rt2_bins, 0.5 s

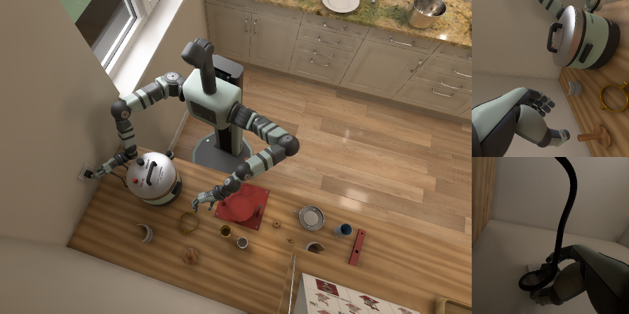R 636 -365 123, 67 -71 -23, 62 35 70, 52, tips 13 8 104, 20 71 105, 5 73 105, -8 34 56. L 546 254 283, 53 5 -84, -36 92 -17, 44, tips 13 -10 104, 18 -67 105, 3 -67 105, -10 -68 102. Base. Camera 709 509 1527, -33 -18 -93, -47 88 0

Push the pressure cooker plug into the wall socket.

0 117 158 132 127 128 129 119 128 128 128 128 128 128 128 127 127 128 128 128 129 126 128 128 128 128 116 128 128 128 128 128 128 128 128 128 128 128 128 128 127 127
